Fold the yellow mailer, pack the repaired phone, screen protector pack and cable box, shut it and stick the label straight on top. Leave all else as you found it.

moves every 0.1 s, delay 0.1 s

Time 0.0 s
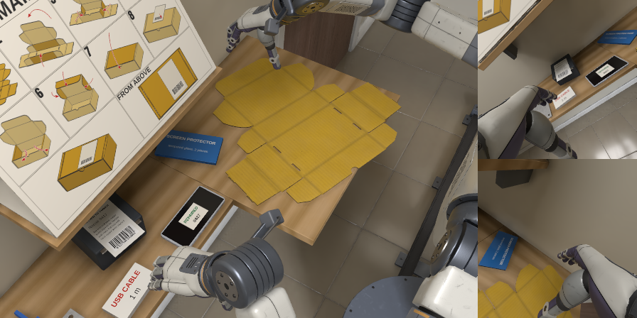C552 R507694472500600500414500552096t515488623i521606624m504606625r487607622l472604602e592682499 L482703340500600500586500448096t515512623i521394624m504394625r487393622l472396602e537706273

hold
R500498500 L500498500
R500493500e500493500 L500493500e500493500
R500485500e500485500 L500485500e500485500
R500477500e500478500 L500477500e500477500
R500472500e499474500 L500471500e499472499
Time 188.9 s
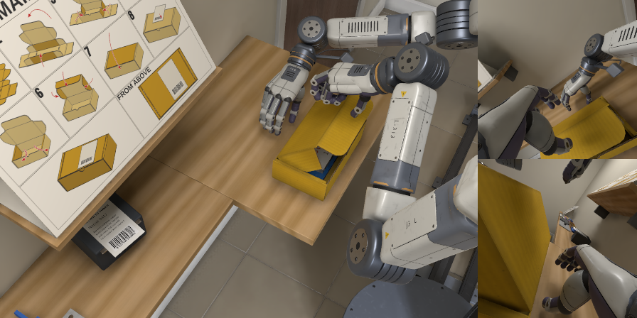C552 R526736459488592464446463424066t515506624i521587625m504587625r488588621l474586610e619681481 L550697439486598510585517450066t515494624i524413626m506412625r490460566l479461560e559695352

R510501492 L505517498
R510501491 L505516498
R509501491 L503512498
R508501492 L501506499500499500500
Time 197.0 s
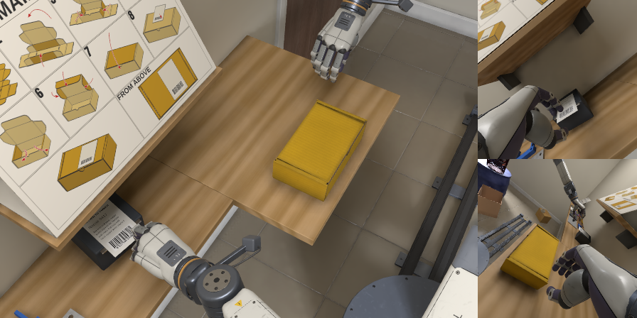C552 R555710477490599486447483417030t515525624i522570625m504570625r488570622l473572609e650666501 L460715363462585535564552444030t515475624i524431625m506430625r490460566l478461559e543655274

hold
hold
hold
hold
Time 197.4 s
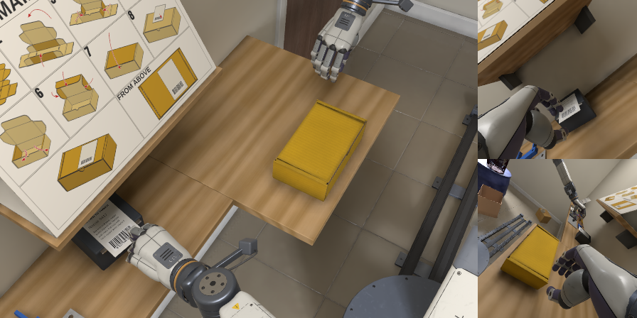C552 R555710477490598486447483417030t515525624i522570625m504570625r488570622l473572609e650666501 L459715363461585535564553444030t515475624i524431625m506430625r490460566l478461559e543656274

L501501500
hold
L501500500
hold
hold
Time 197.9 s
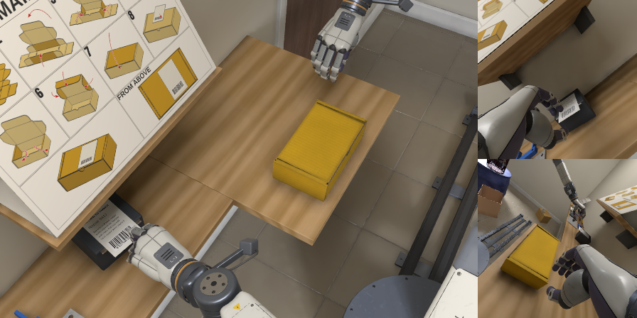C552 R555710477490598486447483417030t515525624i522570625m504570625r488570622l473572609e650666501 L459715363461585535564553444030t515475624i524431625m506430625r490460566l478461559e543656274

hold
L499504503505501505500
L497509503510501510500
L497516500512500513500
L496516497512499515500
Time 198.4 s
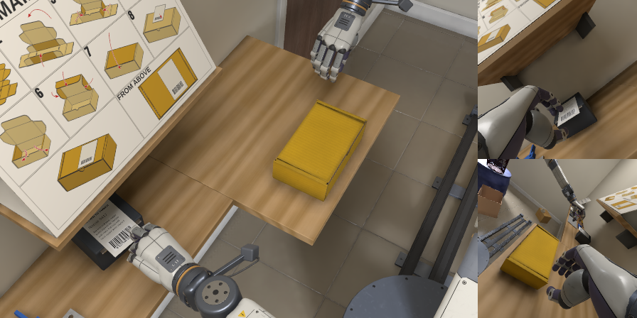C552 R555710477490598486447483417030t515525624i522570625m504570625r488570622l473572609e650666501 L458716364455578543558562448030t515475624i524431625m506430625r490460566l478461559e551667278

L496517499513499515500
L496517501513499515500
L495516503513500515500
L495516504513500515500
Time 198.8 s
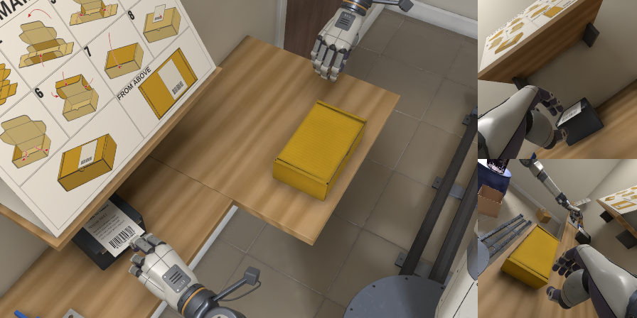C552 R555710477490598486447483417030t515525624i522570625m504570625r488570622l473572609e650666501 L456722364441560554545580460030t515475624i524431625m506430625r490460566l478461559e569692303

L492514506512500514500
L489512509511500512500
L485507513507500508500
L483504515
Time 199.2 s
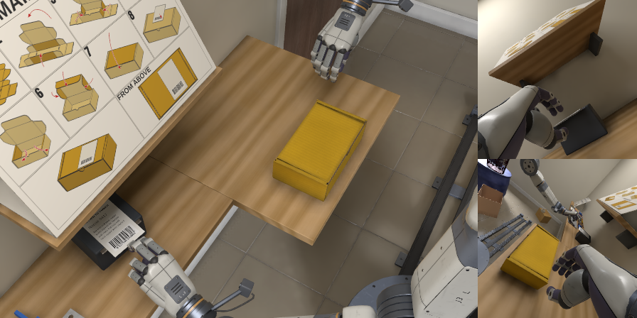C552 R555710477490599486447483417030t515525624i522570625m504570625r488570622l473572609e650666501 L453726367432539562529592474030t515475624i524431625m506430625r490460566l478461559e565697322

L482500516
L483500515
L488499510
L495500504
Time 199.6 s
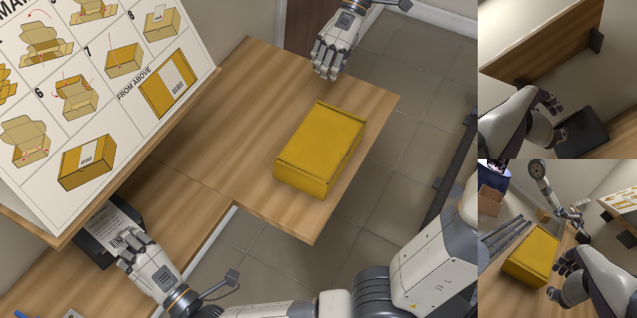C552 R555710477490599486447483417030t515525624i522570625m504570625r488570622l473572609e650666501 L446727373431537562528593475030t515475624i524431625m506430625r490460566l478461559e556695328

hold
Lt500495500i500505500m500505500
hold
Lt500495500i500505500m500505500
